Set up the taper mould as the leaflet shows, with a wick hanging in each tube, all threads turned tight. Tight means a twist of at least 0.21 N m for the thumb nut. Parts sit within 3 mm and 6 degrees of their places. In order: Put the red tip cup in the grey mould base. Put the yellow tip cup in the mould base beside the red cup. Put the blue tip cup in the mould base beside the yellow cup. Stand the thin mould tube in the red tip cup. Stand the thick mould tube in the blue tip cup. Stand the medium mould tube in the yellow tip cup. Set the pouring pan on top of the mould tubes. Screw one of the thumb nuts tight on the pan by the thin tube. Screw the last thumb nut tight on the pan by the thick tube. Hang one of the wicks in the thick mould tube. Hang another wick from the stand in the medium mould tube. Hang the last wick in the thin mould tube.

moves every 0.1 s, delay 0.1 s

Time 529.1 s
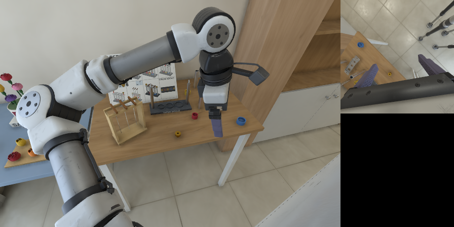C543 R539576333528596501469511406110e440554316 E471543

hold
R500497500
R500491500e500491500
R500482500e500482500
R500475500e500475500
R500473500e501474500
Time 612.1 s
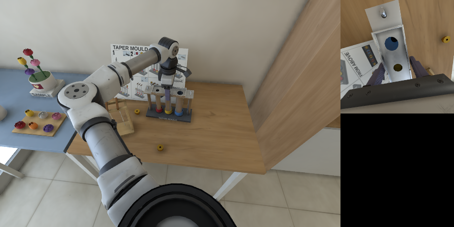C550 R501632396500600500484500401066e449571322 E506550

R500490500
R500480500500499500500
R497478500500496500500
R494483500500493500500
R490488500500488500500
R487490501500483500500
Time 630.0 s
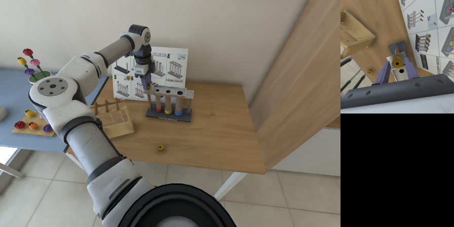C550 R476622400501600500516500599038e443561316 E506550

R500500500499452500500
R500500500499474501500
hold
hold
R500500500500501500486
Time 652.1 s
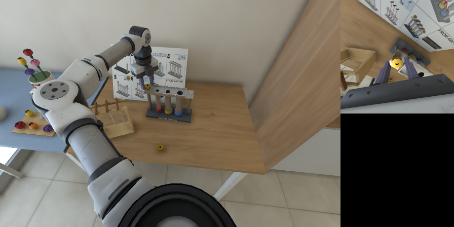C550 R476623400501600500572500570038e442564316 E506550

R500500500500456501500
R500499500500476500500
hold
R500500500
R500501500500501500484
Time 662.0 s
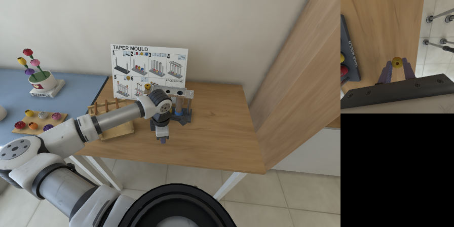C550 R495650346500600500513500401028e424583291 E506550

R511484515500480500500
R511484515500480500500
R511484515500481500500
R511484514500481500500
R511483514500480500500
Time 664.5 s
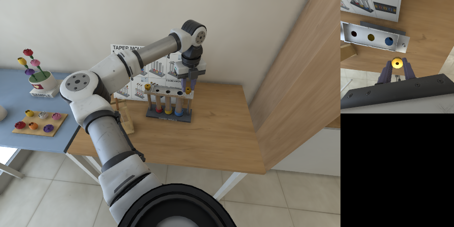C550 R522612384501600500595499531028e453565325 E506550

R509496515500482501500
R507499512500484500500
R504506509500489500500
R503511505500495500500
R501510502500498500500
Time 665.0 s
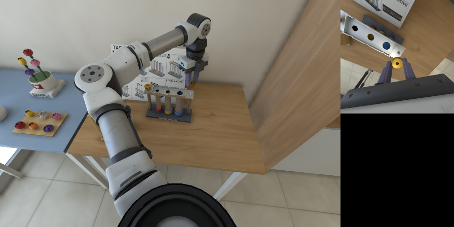C550 R526611391500600500582500557028e460563329 E506550

hold
hold
R500499500
hold
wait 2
R501508501
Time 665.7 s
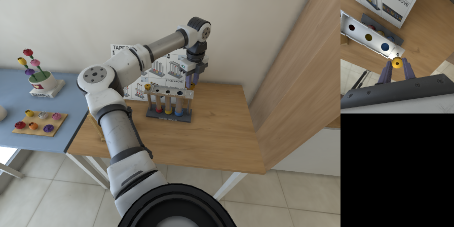C550 R527613391500600500581500558028e461564330 E506550

R501516502
R501518502
R501513501
R500507500
hold
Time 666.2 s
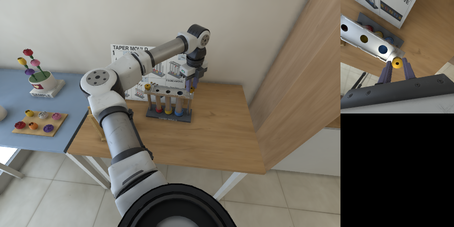C550 R527620392500600500581500558028e461567330 E506550

hold
hold
R500503500
R500506500
R500507500
R500505500500503500500
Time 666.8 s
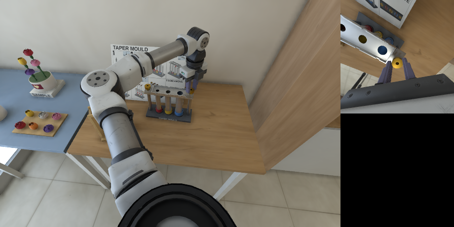C550 R527621392500600500581500558028e461568330 E506550

R499505500500522499500
R500504500500544499500
R500504500500556500500
R499504500501559500500
R499504500501559500500
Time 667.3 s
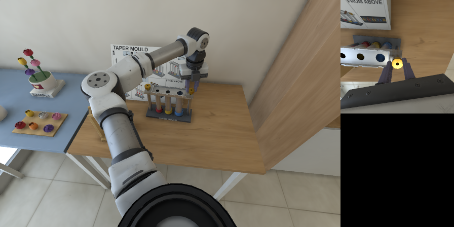C550 R527622392500600500600500504027e461569331 E506550

R499504500500559500500e498507499
R499504500500559500500e501507501
R498504500500559500500e501506501
R498504500500559500500
R498504500500559500500
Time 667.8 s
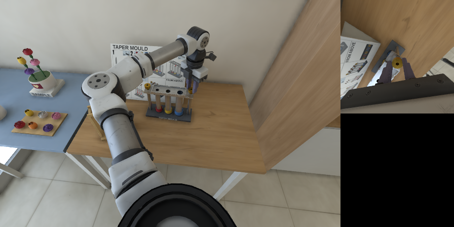C550 R527621392501600500556500417027e460569331 E506550

R498504500500559500500
R497503500500559500500
R497503501501559500500
R497503501501559500500
R497503501501559500500
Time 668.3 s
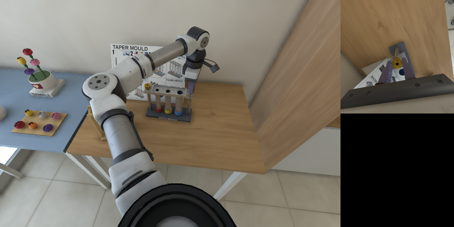C550 R527621392501600500449500414027e460570331 E506550

R497503501501559500500
R497503502501559500500
R497503502501559500500
R497503502501559500500
R498503502501559500500
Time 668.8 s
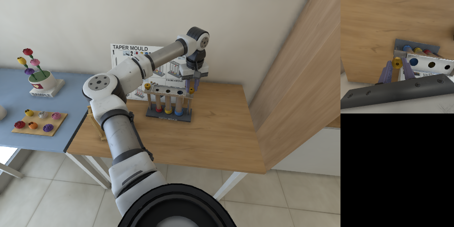C550 R527621392500600499401500488027e460571331 E506550

R498503502501559500500
R498503502501555500500
R498503502501536500500
R499503502501516500500
hold
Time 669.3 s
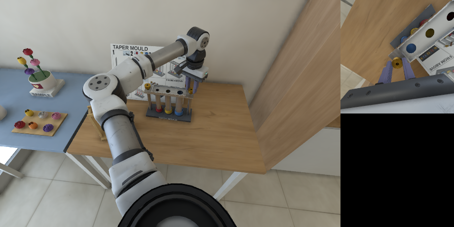C550 R527621392500600499423500564027e461571331 E506550

hold
R499503502500500500511
hold
hold
hold
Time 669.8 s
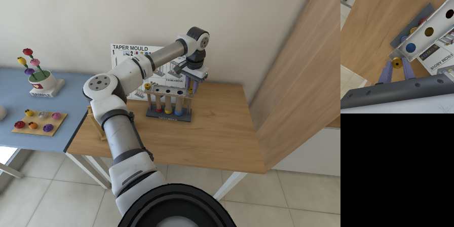C550 R527621392500600499424501565027e461571331 E506550

hold
hold
R500499500501496500500
R500499500500476500500
R500500500500455501500e500501500
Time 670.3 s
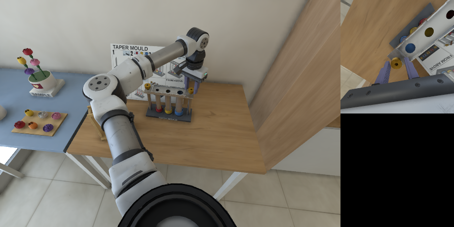C550 R527622392500600500421500562038e461571331 E506550

R500500500499443501500
R500500499500440500500
R500500500500439500500
R500500500499440500500
R501500500499440500500
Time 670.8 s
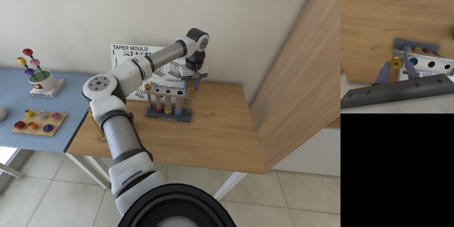C550 R527622392500600500405500468038e460571330 E506550

R500500500499440501500e499501499
R500500500500440501500
R500500500500440500500
R500500500500440500500
R500500500499439500500
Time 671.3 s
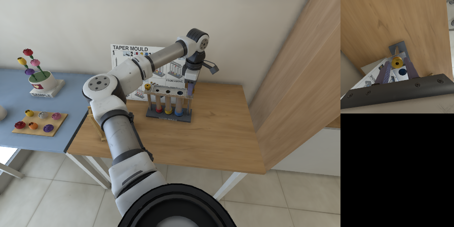C550 R527622392500600500480500402038e460571330 E506550

R501500500499439500500
R501500500500440500500e501500501
R500499500500440501500
R499500500499440501500
R500500500499440500500
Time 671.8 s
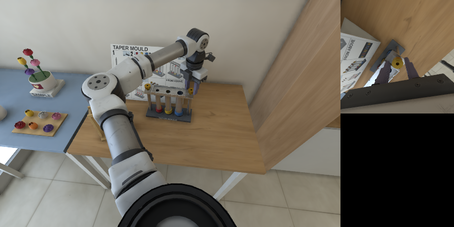C550 R527622392500600500575500434038e460570330 E506550

R500500500500440500500
R500500499500439501500
R500500499499439501500e499500499
R501500500499440500500
R500500501500440500500
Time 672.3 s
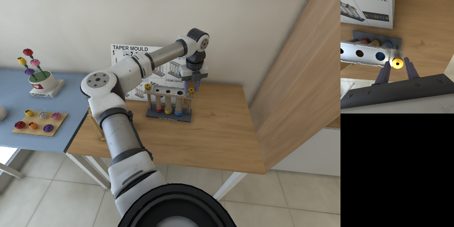C550 R527622392500600500595500532038e460569330 E506550

R500500500500440501500
R500500499500440501500
R501499500499440500500
R500500500499443500500
R500500500500463500500e501501501
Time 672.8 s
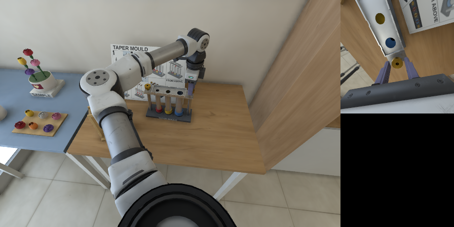C550 R527622392500600500520500598038e460567330 E506550

R500500500500484500500
R500500500
R500500500500500500486
hold
R500500500
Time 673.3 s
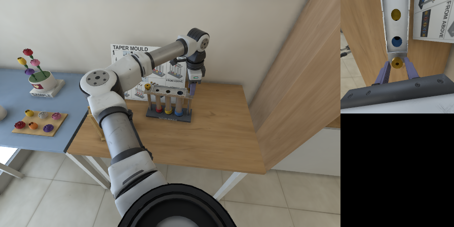C550 R527622392500600500497500600037e460567330 E506550

hold
R500500500500504500500
R500500500500524500500
R500500500500545500496
R500500500500557500500
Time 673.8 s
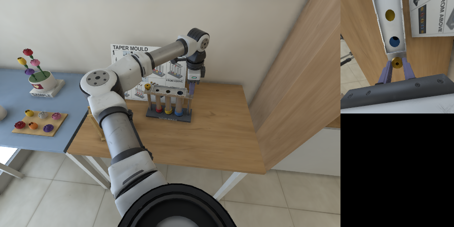C550 R527622392500600500518500598027e460567330 E506550

R500500500501560500500
R500500500501560499500
R500500500501560499500
R500500500500560499500
R500500500500561499500
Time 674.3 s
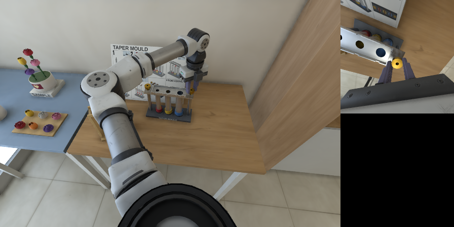C550 R527622392500600500594500535027e460568330 E506550

R500500500500561499500
R500500500501560499500
R500500500501560499500
R500500500500560499500
R500500500500561499500e501505501
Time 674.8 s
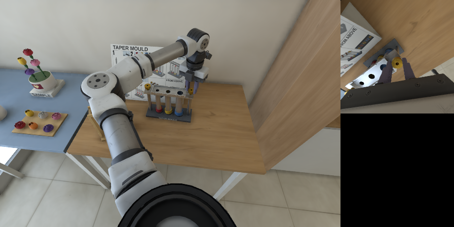C550 R527622392500600500577500436027e460569330 E506550

R500500500500561499500
R500500500500560499500
R500500500500560500500
R500500500501560500500
R500500500501561499500
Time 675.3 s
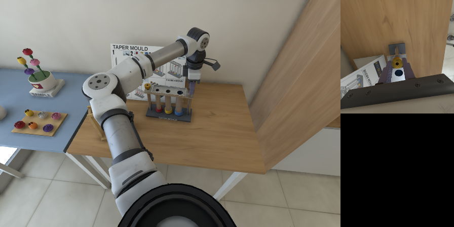C550 R527622392500600499484499401027e461570331 E506550

R500500500500561499500
R500500500500560499500
R500500500501560500500
R500500500501560499500
R500500500501561499500
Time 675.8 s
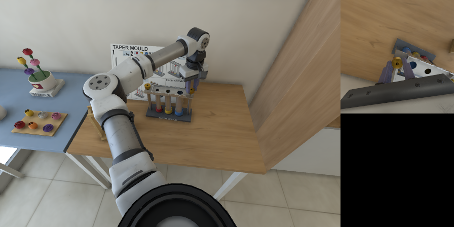C550 R527622392500600500406499465027e461571331 E506550

R499500500500561499500
R499500500500560500500
R500500500501556500500
R500500500501537500500
R500500500500516500500
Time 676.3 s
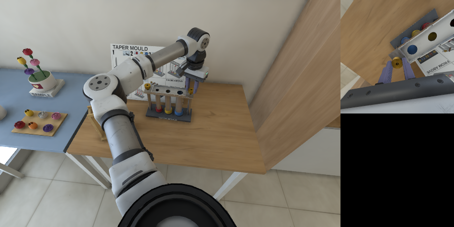C550 R527622392500600500420500560027e461571331 E506550

hold
hold
R499500500500500500511
hold
hold
hold
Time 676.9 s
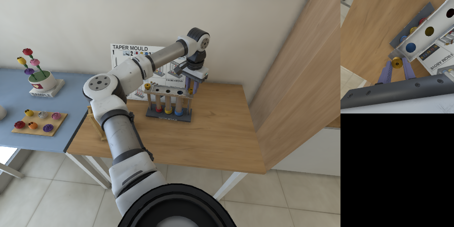C550 R527622392500600500424500565036e461571331 E506550

R500500500500496500500
R501500500500476500500e501503501
R501500500500455500500
R500501500500443500500
R500501500499440500500
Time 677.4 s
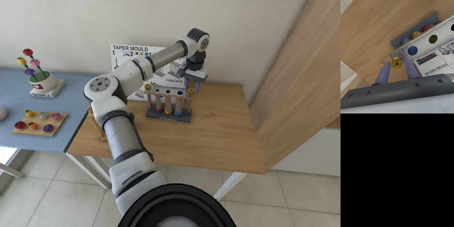C550 R527623392500600500408500539038e461572331 E506550

R500500500499440500500
R500500500499440501500
R500500500500440501500
R500500500500439500500e498502499
R500499500500439500500
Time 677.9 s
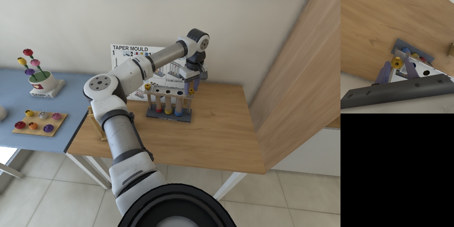C550 R527623392500600499420499441038e461571331 E506550

R500500500499440500500
R500501500499440500500
R500500500500440500500
R500499500500440501500
R500499500499440501500
